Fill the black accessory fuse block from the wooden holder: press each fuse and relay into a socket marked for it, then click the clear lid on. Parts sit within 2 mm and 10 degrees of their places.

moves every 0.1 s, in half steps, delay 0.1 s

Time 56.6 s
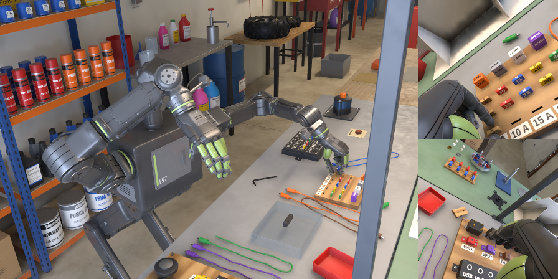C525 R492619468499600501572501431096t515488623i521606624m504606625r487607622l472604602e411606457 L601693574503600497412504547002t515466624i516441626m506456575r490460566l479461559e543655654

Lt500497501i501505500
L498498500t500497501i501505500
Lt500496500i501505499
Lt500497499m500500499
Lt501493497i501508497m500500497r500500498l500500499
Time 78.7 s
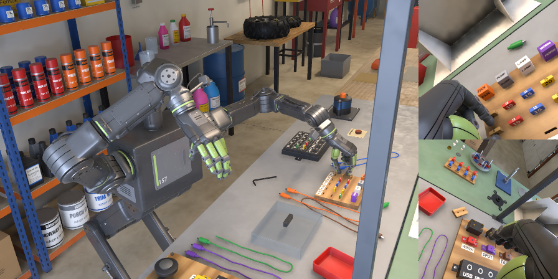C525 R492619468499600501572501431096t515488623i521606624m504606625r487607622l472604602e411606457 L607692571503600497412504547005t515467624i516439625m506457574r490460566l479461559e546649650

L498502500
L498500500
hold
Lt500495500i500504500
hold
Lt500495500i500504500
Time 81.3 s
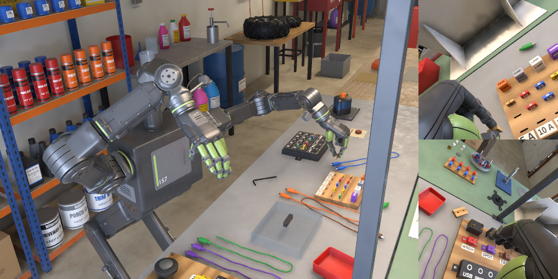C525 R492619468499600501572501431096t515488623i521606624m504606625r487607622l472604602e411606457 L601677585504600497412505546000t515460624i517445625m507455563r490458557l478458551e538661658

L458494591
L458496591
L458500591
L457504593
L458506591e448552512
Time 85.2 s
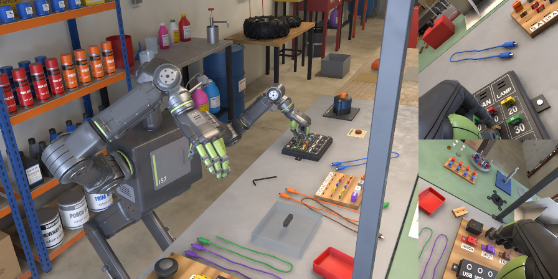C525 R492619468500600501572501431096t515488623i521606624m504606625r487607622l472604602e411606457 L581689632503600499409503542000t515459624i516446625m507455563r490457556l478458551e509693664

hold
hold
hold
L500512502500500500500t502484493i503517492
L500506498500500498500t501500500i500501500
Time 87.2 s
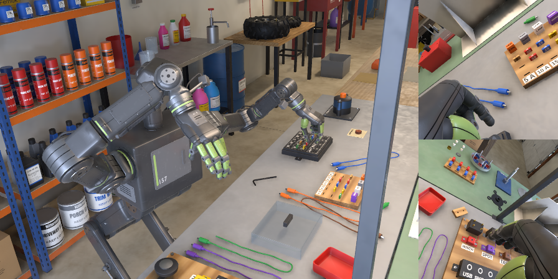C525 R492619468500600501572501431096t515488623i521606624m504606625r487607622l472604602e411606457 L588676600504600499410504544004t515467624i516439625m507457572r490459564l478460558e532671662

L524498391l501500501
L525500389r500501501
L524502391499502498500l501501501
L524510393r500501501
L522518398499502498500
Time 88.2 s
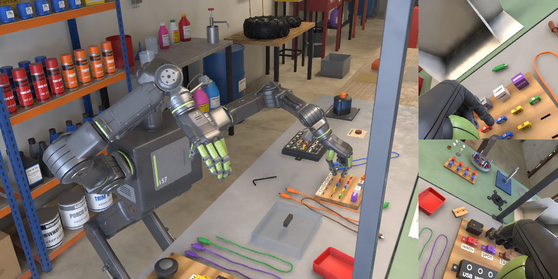C525 R493619468499600501572501431096t515488623i521606624m504606625r487607622l472604602e411606457 L599685556504600498412504547004t515467624i516439625m507456574r490460566l479461560e551641642

hold
L496498499
hold
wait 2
L498496501
hold
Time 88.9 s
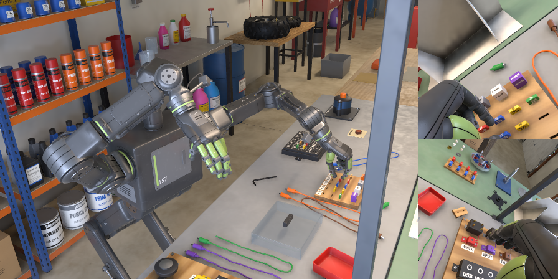C525 R492620468499600501572501431096t515488623i521606624m504606625r487607622l472604602e411606457 L599686556504600497412505547004t515467624i516439625m507456574r490460566l479461560e551641642

L496496501
hold
hold
hold
L498508500
L498516500500500502500
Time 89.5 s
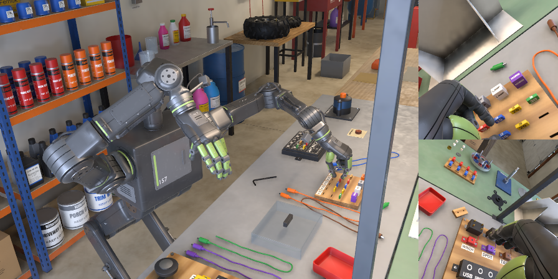C525 R492619468499600501572501431096t515488623i521606624m504606625r487607622l472604602e411606457 L599687556504600497412505547004t515467624i516439625m507456574r490460566l479461560e551641642

L498520500
L498518500
L498516500
L498512500
L498506500e501494496
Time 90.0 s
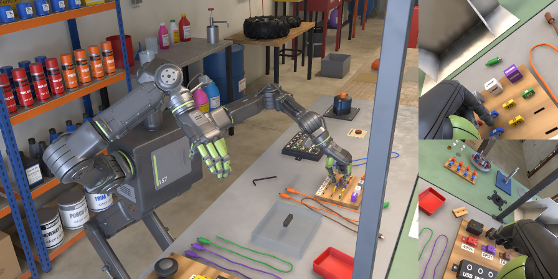C525 R492620468499600501572501431096t515488623i521606624m504606625r487607622l472604602e411606457 L599692556503600497412504547004t515467624i516439625m507456574r490460566l479461560e551642642

L496502499
hold
hold
L498498500t500495500i500504500
hold
Lt500495500i500505500
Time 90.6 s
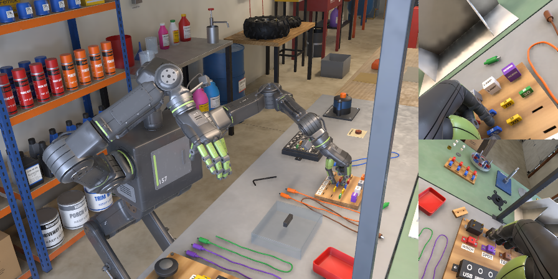C525 R492620468499600501572501431096t515488623i521606624m504606625r487607622l472604602e411606457 L598693556503600497412504547003t515466624i516440625m507456574r490460566l479461560e551641642

Lt500495500i500505500
Lt500496500i500505500
Lt500499499i500502499
Lt501495498i501506498m499500499r500500499l500500499
Lt502490496i502509496m500500497r500500497l500500497
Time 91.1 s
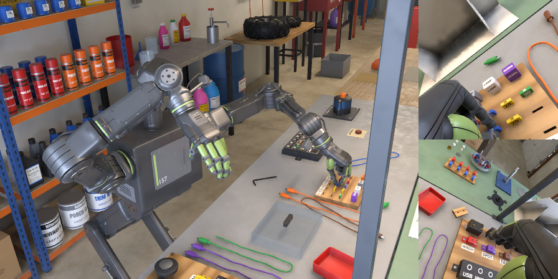C525 R492620468499600501572501431096t515488623i521606624m504606625r487607622l472604602e411606457 L598693556503600497412504547000t515462625i516445626m507456574r490460566l479461560e551641642

Ll501500497
Lt501489497i501509497m500500497r500500497
Lt501490497m500500497r500500497l501499497
Lm500500497
Lt501491497i502510496m500500497r500500497l500500498
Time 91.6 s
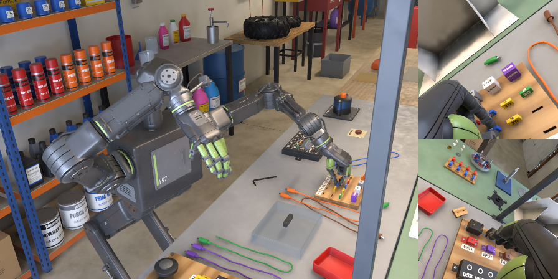C525 R492620468499600501572501431096t515488623i521606624m504606625r487607622l472604602e411606457 L598693556503600497412504547000t515460624i516445626m506456569r490460562l479461556e551641642

L498496500m500500497r500500497l500500498
L498490500
L498480501m500500497r500499497l500499498
L497460505
L494444515
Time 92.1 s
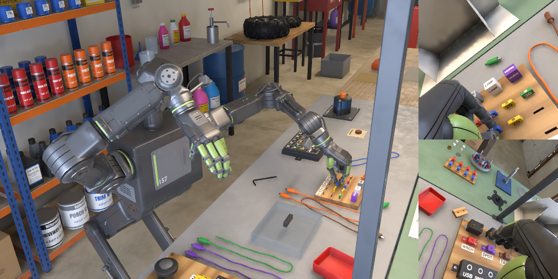C525 R492620468499600501572501431096t515488623i521606624m504606625r487607622l472604602e411606457 L598690556503600497412504547000t515460624i517445625m507456565r490459558l479460553e551641642

L489436545m500499498r499499499l500499499
L484440574
L482458594
L480474602r500499499l500499499
L479490604
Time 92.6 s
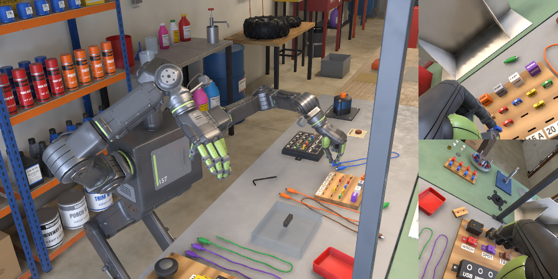C525 R492620468499600501572501431096t515488623i521606624m504606625r487607622l472604602e411606457 L596677570504600497412505547000t515460624i517445625m507455563r490458557l478459551e545650652

L481496604
L481498606e453582524
L481500606e452570519
L479502606
L481500606
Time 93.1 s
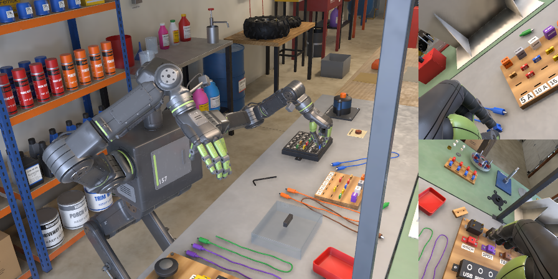C525 R492619468499600501572501431096t515488623i521606624m504606625r487607622l472604602e411606457 L591676602504600497412505547000t515460624i517445625m507455563r490458556l478458551e529677661

L481500606
L481504604
L483512605e456524514
L484522599e448516520
L486532575e454520514
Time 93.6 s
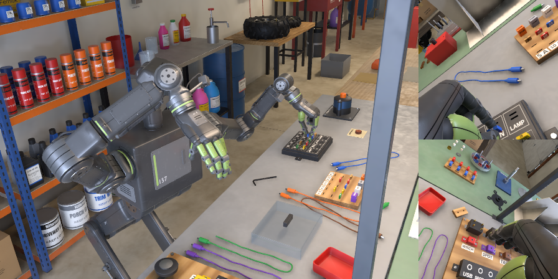C525 R492619468499600501572501431096t515488623i521606624m504606625r487607622l472604602e411606457 L587678631504600497412505546000t515460624i517445625m507455563r490458556l478458551e518687664

L491540547
L497532520
L499520504
L500508498
L500502498500498500500
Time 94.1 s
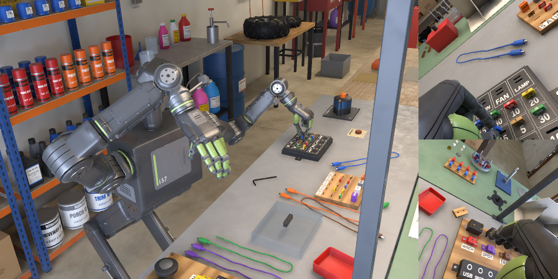C525 R492619468500600501572501431096t515488623i521606624m504606625r487607622l472604602e411606457 L585686640504600498412505546000t515460624i517445625m507455563r490458556l478458551e512692664

hold
L499498498t502491497r500499500
hold
L499500496499494496500
L501502496498490491500
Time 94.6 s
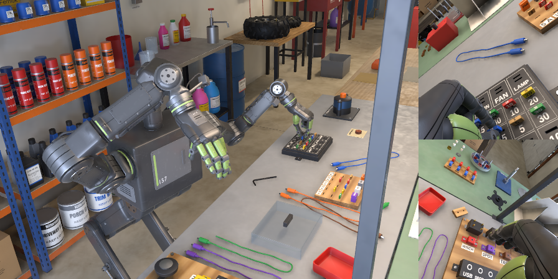C525 R492619468500600501572501431096t515488623i521606624m504606625r487607622l472604602e411606457 L585686640504600497411505545000t515461624i517445625m507455563r490457556l478458551e511692664

hold
L499502498499498498500
L499504498
L500506498
L500504498
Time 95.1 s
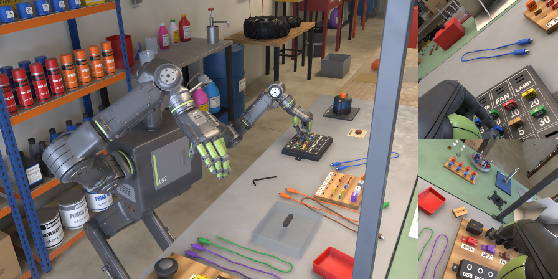C525 R492619468500600501572501431096t515488623i521606624m504606625r487607622l472604602e411606457 L585687639509600496409509541000t515461624i517445625m507455563r490457556l478458551e510695663

hold
L498502500501500502500
hold
L500502498
Lt503487495i502512495l500500501
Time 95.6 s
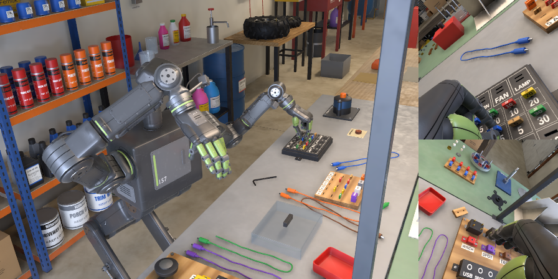C525 R492619468500600501572501431096t515488623i521606624m504606625r487607622l472604602e411606457 L585688639508600497409509541000t515461624i517445625m507455563r490457556l478458551e510694663

L498504500501500504500t504477490i504522490m500500501r500500501l501501501
L498508500502500507500t505467483i506531482
L498510500504500509500i507532482
L498512501504500509500i507532482r500500499
L498514501m500500499l500499499
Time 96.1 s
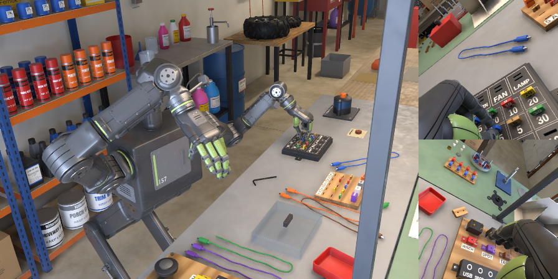C525 R492619468500600501572501431096t515488623i521606624m504606625r487607622l472604602e411606457 L585688639504600498409504542000t515459623i516445625m507455564r490457557l479459552e511693664

L498518501
L497520503501498504500
L497522503
L498522501501500504500
hold
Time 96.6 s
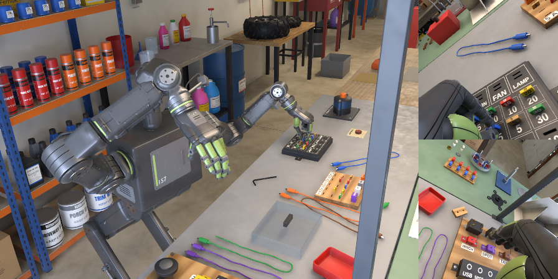C525 R492619468500600501572501431096t515488623i521606624m504606625r487607622l472604602e411606457 L585689640503600499409503541000t515458623i516445625m507455563r490457556l478458551e511693664

hold
L498512500500500500500t503476489i505526488
L500504498500500498500t501492497i502509497
L500500498t500501500i500499500
L501498496500500500500t500503500i499497500
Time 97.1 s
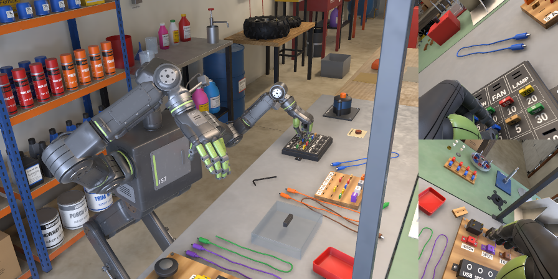C525 R492619468500600501572501431096t515488623i521606624m504606625r487607622l472604602e411606457 L585689639504600498409505541000t514459624i517444626m507455563r490457556l478458551e510693663

L501496496t500504500i499496500
L499494498
L499488498t500502500
L499478496t500502500m500500502r500501502l500501501
L501462488t501503501m500503504r500503503l501503503
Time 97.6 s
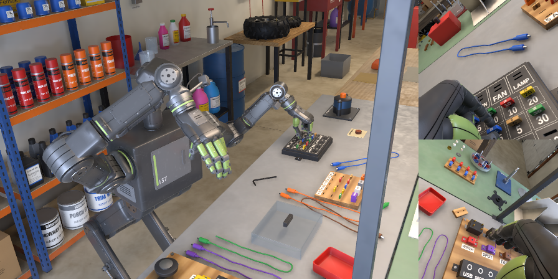C525 R492619468500600501572501431096t515488623i521606624m504606625r487607622l472604602e411606457 L585688639504600498409505541001t514464624i516440626m507455563r490457556l478458551e512692664

L502448474i500499500m500500505r500502506l500501504
L504448439m500500504r500501504l500501503
L508458407500502500500t500501500m499498505l500501506
L510474391m500500506r500500502e539458499
L510486389500502498500
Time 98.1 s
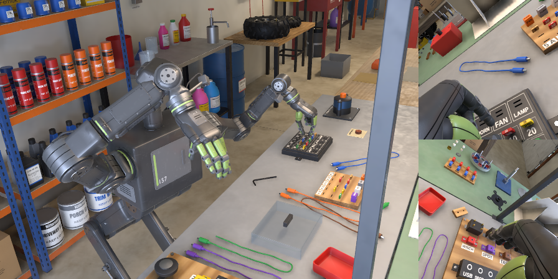C525 R492619468500600501572501431096t515488623i521606624m504606625r487607622l472604602e411606457 L587677624504600498409505542004t515467624i516439626m506456570r490460562l478461557e522683664

L511492387m500501503r500500502
L511496387498502500500r500500502
L511498387498504500500r500500502
L510498389r500500502
L511496387
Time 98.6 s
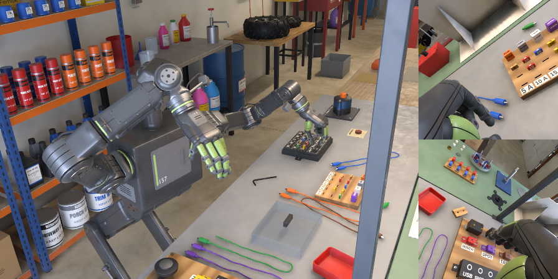C525 R492619468499600501572501431096t515488623i521606624m504606625r487607622l472604602e411606457 L590676594504600498410505544004t515467624i516439626m506457574r490460565l478461559e535667660

L511496387499502498500
L511498387
L511502387498502500500
L511508387498502500500e547416433
L509518393
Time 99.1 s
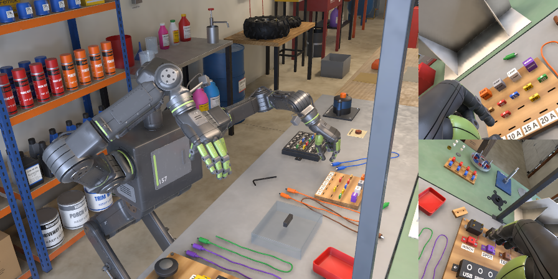C525 R492619468499600501572501431096t515488623i521606624m504606625r487607622l472604602e411606457 L593677564504600498411505546004t515467624i516439626m506457574r490460566l478461559e549642646

L507532417499502498500
L506538448
L502532476
L499520494
L498508501
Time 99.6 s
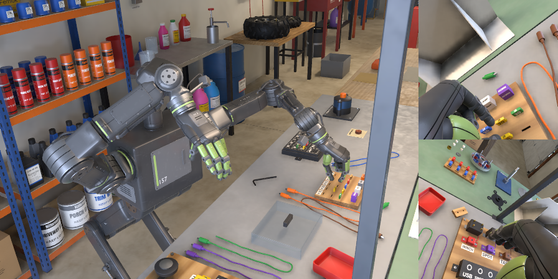C525 R492620468499600501572501431096t515488623i521606624m504606625r487607622l472604602e411606457 L594686548505600498412505546004t515467624i516439626m506457574r490460566l478461559e554636636

hold
hold
hold
L498506501500500502500
L498514501499500504500
L498518501
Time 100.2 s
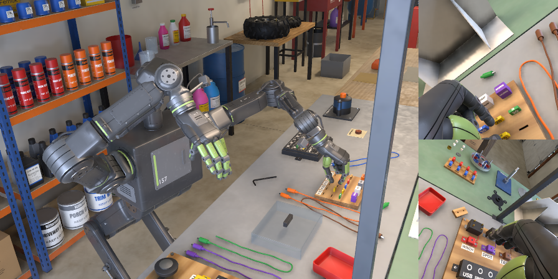C525 R492620468499600501572501431096t515488623i521606624m504606625r487607622l472604602e411606457 L594688549504600497412505546004t515467624i516439626m506457574r490460566l478461559e554637637

L498518500
L496516499
L496512499e499490498
L498506500e498490500
L498500500
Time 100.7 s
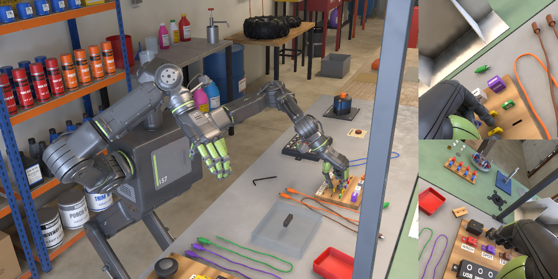C525 R492620468499600501572501431096t515488623i521606624m504606625r487607622l472604602e411606457 L594692549503600497412504546004t515467624i516439626m506457574r490460566l478461559e554637636

L498500501
hold
hold
Lt500495500i500506500
hold
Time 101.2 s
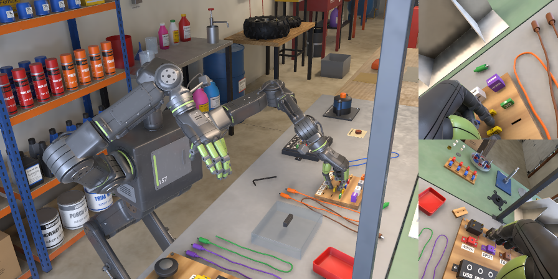C525 R492620468499600501572501431096t515488623i521606624m504606625r487607622l472604602e411606457 L594693549503600497412504546003t515466624i516440626m506457574r490460566l478461559e554637637

Lt500495500i501506500
Lt500495500i501506499
Lt500499499i500503499
Lt501495498i501507498m500500499r500500499l501500499
Lt501491496i502510496m500500497r500500497l501500497
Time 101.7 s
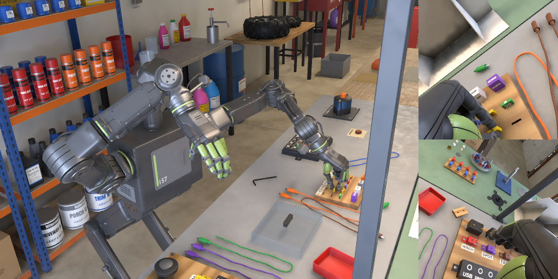C525 R492620468499600501572501431096t515488623i521606624m504606625r487607622l472604602e411606457 L594693549503600497412504546000t515463625i516445626m506457574r490460566l478461559e554637637

Lt501490496i502510496
Lt501490497i502510496m500500497r500500497l501500497
Lm500500497r500500497l501499497
Lm500500497
Lm500500497r500500497l500500498
